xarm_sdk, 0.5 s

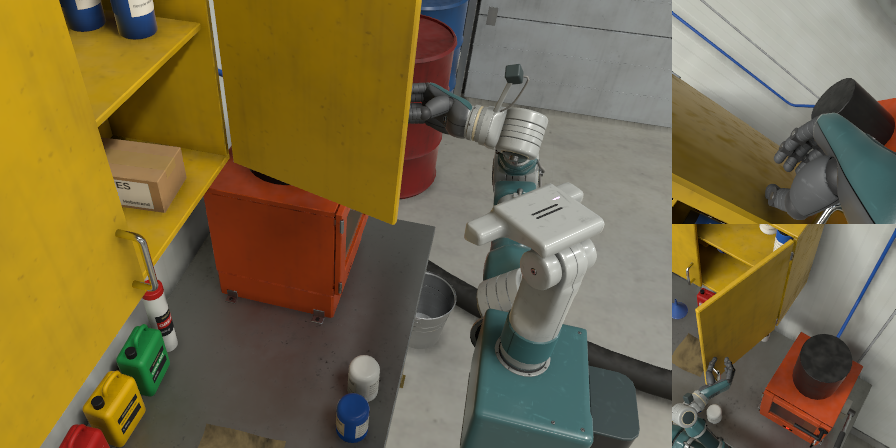R 329 -292 792, 88 47 0, 47 -88 -1, 23, tips 15 25 124, 21 64 126, 4 62 125, -12 63 122, -27 64 109. Camera 188 576 1320, 19 -71 -68, -96 -27 1
arm.set_servo_cartesian([329.1, -291.8, 792.0, -108.3, -89.3, -43.8])
arm.set_gripper_position(207)
arm.move_thumb(15.3, 24.5, 124.4)
arm.move_index(21.1, 64.0, 125.7)
arm.move_middle(4.3, 61.7, 125.4)
arm.move_ring(-12.2, 63.0, 121.7)
arm.move_little(-27.4, 63.8, 109.3)

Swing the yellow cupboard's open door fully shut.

arm.set_servo_cartesian([377.1, -170.2, 792.9, -111.2, -89.4, -40.9])
arm.set_gripper_position(37)
arm.move_thumb(15.4, 34.3, 124.4)
arm.move_index(21.1, 52.1, 125.8)
arm.move_middle(4.3, 52.1, 125.5)
arm.move_ring(-12.2, 53.3, 121.7)
arm.move_little(-27.4, 54.1, 109.4)
